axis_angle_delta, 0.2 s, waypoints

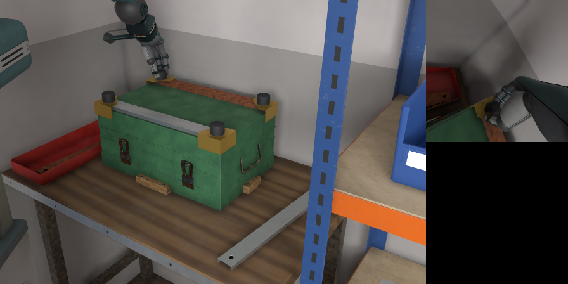R 670 -193 200, 2 -21 -98, 100 -6 4, 21, tips 20 31 124, 20 68 125, 4 66 126. Base. Camera -583 -465 634, 88 9 -46, 9 -100 -1

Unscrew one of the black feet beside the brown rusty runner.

position: 0.1 0.1 0.0; rotation: -0.57 0.16 0.81 8.7; gripper: 0.7; thumb: -0.7 2.8 -1.2; index: 0.0 -2.0 -0.7; middle: 0.1 -1.0 -0.6
base: 0.0 0.0 0.0
